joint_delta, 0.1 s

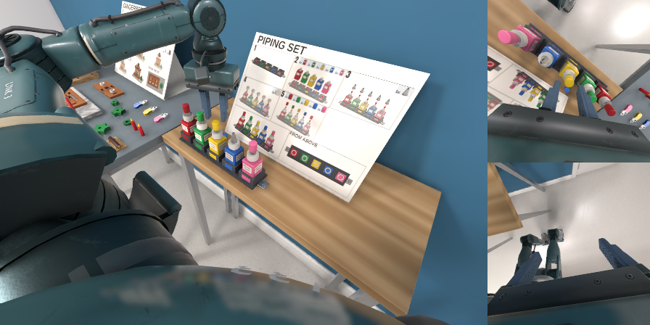R joints 119 80 -82 127 -63 115 -127, 287 -326 242, 0 0 -100, 0 -100 0, 110. L joints 106 81 -95 109 96 -100 -126, 382 408 138, -1 0 -100, -43 90 0, 32. Torso joints 363. Base. Camera 89 53 432, 52 47 -72, 67 -75 0

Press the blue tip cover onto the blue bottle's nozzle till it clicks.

L482455497398508494445501 B500500500
